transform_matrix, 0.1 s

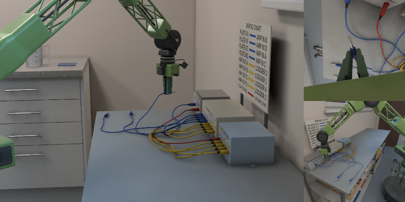R 1007 61 99, 0 0 -100, -14 -99 0, 12. Base. Camera -441 -1418 538, 66 72 -22, 74 -68 -1
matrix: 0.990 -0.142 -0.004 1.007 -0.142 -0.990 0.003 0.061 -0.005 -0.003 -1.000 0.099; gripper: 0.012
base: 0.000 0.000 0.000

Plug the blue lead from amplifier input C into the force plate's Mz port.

matrix: 0.916 -0.402 -0.003 1.030 -0.402 -0.916 0.004 0.028 -0.005 -0.003 -1.000 0.084; gripper: 0.000
